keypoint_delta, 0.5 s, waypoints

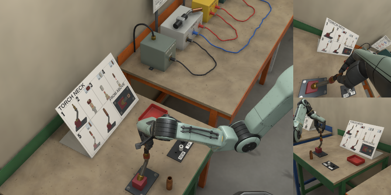R -21 1199 872, 0 100 0, -40 0 92, 0, tips 19 43 148, 23 68 150, 8 53 78, -13 50 69. Camera 1434, -1 73 68, 100 2 0

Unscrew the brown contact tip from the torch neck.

R499500501509500505492501492t502514495i502485495m500501498r500501498
